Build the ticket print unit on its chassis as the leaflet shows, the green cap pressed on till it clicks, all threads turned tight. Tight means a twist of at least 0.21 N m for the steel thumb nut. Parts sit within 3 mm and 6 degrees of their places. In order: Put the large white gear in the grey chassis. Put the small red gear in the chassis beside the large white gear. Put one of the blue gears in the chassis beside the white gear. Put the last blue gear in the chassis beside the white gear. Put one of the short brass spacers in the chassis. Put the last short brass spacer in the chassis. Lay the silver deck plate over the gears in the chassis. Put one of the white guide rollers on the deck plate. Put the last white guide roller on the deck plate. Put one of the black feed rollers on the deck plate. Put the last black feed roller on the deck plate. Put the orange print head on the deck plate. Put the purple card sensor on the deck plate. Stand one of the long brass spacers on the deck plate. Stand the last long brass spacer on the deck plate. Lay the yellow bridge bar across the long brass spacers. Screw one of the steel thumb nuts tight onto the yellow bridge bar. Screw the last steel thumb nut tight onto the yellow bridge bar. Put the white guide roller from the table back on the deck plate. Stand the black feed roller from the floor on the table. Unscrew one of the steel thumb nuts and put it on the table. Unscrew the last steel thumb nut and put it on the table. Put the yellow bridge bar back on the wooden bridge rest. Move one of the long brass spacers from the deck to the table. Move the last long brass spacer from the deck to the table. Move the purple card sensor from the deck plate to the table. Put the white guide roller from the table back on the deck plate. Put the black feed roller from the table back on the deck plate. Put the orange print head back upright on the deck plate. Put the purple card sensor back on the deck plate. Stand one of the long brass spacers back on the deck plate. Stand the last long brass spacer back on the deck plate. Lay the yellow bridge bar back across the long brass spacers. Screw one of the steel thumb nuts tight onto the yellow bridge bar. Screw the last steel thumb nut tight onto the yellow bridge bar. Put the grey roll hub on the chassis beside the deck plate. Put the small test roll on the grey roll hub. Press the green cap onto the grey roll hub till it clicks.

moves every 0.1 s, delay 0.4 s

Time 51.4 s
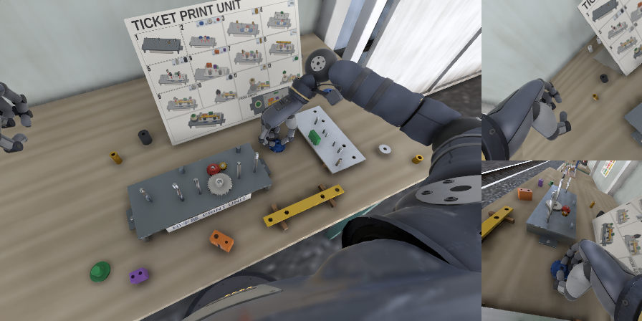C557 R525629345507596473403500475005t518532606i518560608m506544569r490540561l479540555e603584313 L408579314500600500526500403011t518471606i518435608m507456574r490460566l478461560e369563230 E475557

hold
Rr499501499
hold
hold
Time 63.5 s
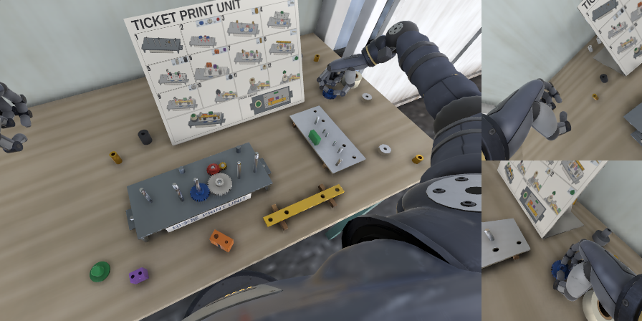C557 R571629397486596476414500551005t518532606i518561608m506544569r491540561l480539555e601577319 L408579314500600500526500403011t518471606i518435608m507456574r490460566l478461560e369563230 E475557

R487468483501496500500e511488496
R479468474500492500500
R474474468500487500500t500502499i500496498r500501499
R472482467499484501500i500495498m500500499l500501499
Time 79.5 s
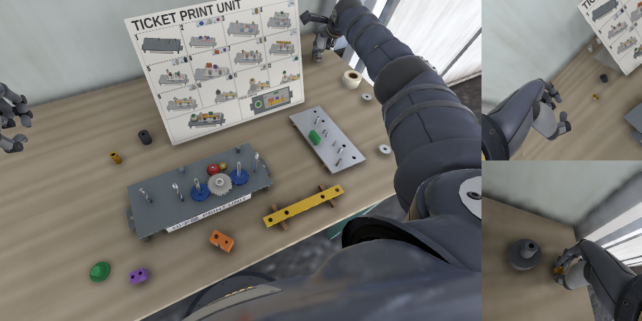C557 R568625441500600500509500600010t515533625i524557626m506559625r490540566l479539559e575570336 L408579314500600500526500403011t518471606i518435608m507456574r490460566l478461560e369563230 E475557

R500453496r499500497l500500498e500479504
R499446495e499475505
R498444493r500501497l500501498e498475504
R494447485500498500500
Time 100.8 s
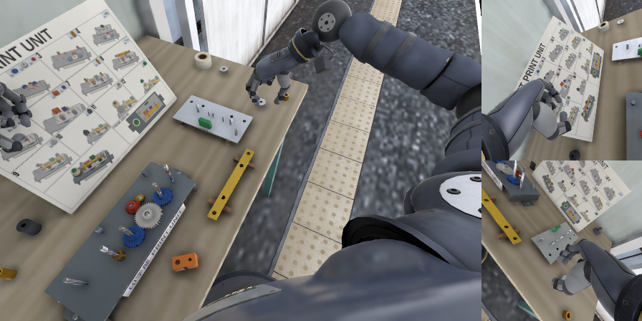C557 R519609371499600499400499508037t515521624i523573625m507573625r490540566l479540559e605568319 L408579314500600500526500403011t518471606i518435608m507456574r490460566l478461560e369563230 E475557

R515516518
R509515509
R504510503
hold
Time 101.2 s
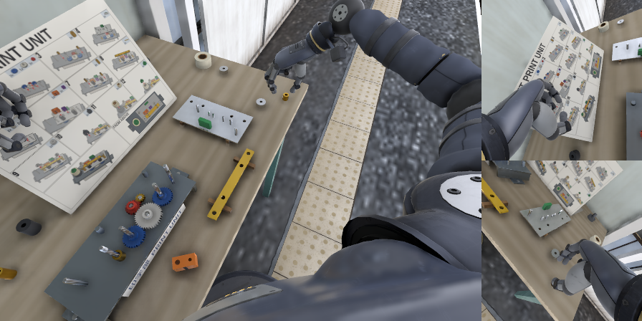C557 R531614385500600500401500510037t515521624i523573625m507573625r490540566l479540559e602569321 L408579314500600500526500403011t518471606i518435608m507456574r490460566l478461560e369563230 E475557

hold
hold
hold
hold
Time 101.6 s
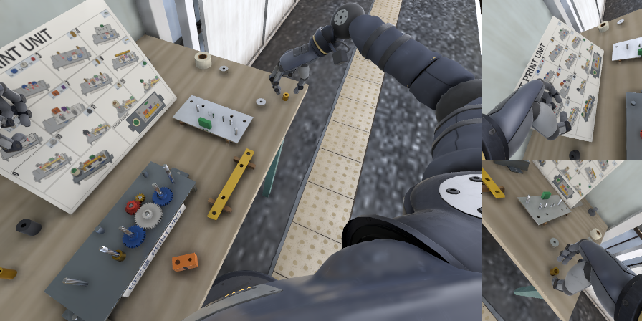C557 R535619391500600500401500510037t515521624i523573625m507573625r490540566l479540559e600572322 L408579314500600500526500403011t518471606i518435608m507456574r490460566l478461560e369563230 E475557

R500499498
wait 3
R501507499t500505500i500495500m500495500
R502513499499500501500
R502515498i500495500m500495500
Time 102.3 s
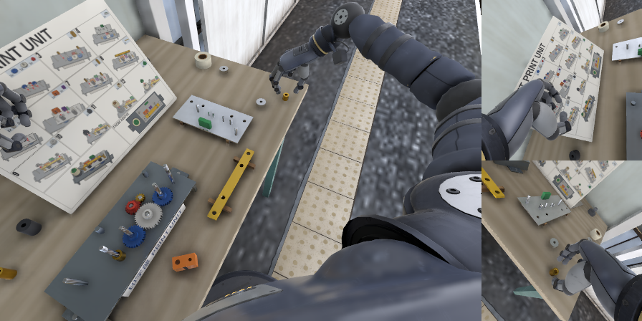C557 R535619391500600500401500510037t515521624i523573625m507573625r490540566l479540559e600571322 L408579314500600500526500403011t518471606i518435608m507456574r490460566l478461560e369563230 E475557

R501512499t500504500i500495500m500495500
R500508499t500504500i500495500m500495500
Rt500504500i500495500m500495500
Rt500504500i500495500m500495500
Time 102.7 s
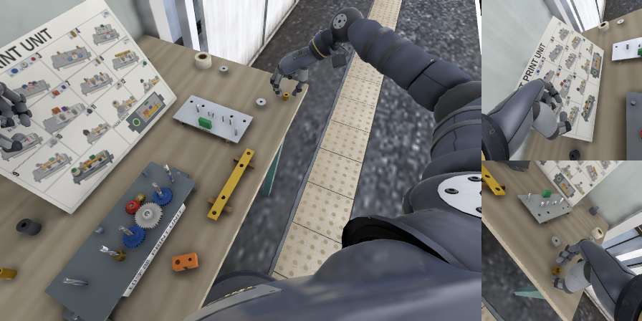C557 R536622391500600499401500510029t515525624i523569625m506569625r490540566l479540559e600572322 L408579314500600500526500403011t518471606i518435608m507456574r490460566l478461560e369563230 E475557

Rt500504500i500495500m500495500
Rt500504500i500494500m500495500
Rt500504500i500494500m500495500
Rt500501500i500499500m500499500
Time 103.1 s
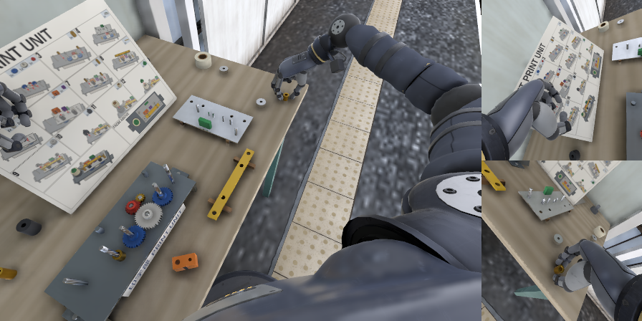C557 R535625391500600499401500510018t515529624i523563626m506563625r490540566l479540559e599574322 L408579314500600500526500403011t518471606i518435608m507456574r490460566l478461560e369563230 E475557

Rt501508497i500497498m500497498r500500499
Rt502515495i499495497m499495497r500500497l500500497
Rt502519494i498492497m499492496
R500499498t501514496i498494498m499493497r500500497
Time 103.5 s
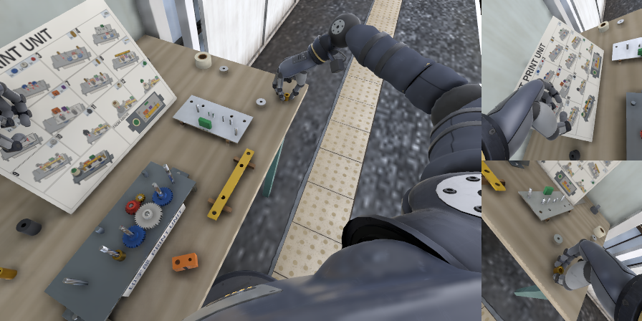C557 R535625391500600499401500510012t515531625i524557626m507558626r490540566l479540559e599574322 L408579314500600500526500403011t518471606i518435608m507456574r490460566l478461560e369563230 E475557

R500490498t501511497i499494498m500494497r500500497l501501498
R499480496l501501498
R491471489r500500497l500501498e500490503
R483466480l500500498e502488502
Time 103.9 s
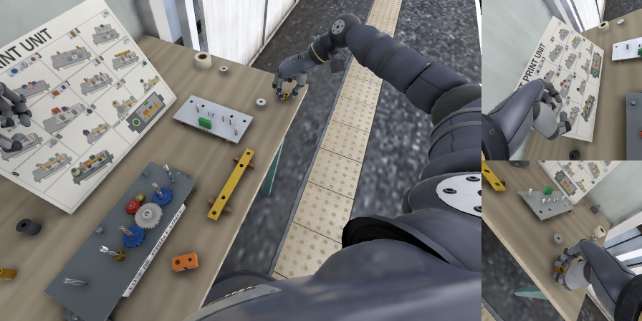C557 R535625391500600499401500510010t515534624i524557625m506559625r490540564l479540557e599574322 L408579314500600500526500403011t518471606i518435608m507456574r490460566l478461560e369563230 E475557

R475469471r500501497l500500498
R469478465500501500500
R465485462r500501498l500501498
R465488461
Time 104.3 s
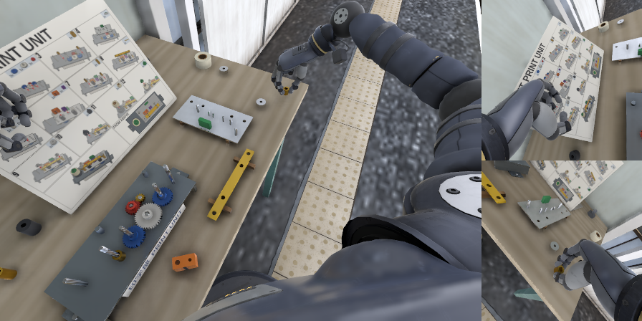C557 R533616388500600500401500510010t515533624i524557625m506559625r490540560l479541554e601571321 L408579314500600500526500403011t518471606i518435608m507456574r490460566l478461560e369563230 E475557

R465490460
R464490460500501500500r499501499
R464490460
R464489460e481503514
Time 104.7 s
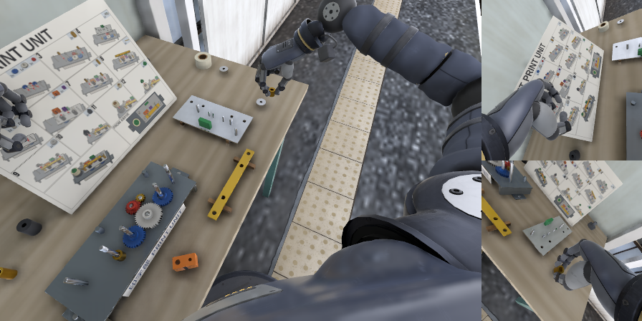C557 R521607376500600500401500511010t515533624i524557625m506559625r490541558l479541552e603568321 L408579314500600500526500403011t518471606i518435608m507456574r490460566l478461560e369563230 E475557

R464490460t501512496m499493497r500502499
R464489461500501501500
R464490460
R464490460
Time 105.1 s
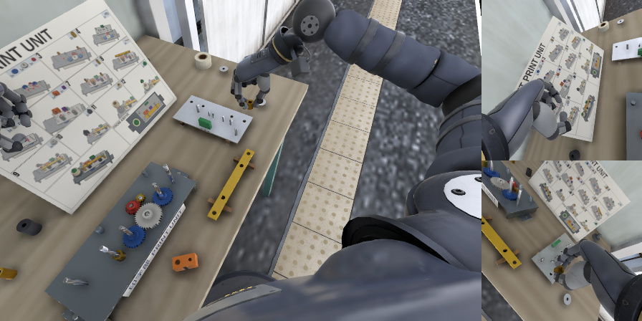C557 R504602357500600500401500512010t515533624i524557625m506559625r490542556l478542551e601568322 L408579314500600500526500403011t518471606i518435608m507456574r490460566l478461560e369563230 E475557

R464490460
R464489461500501500500
R464490461
R465492461
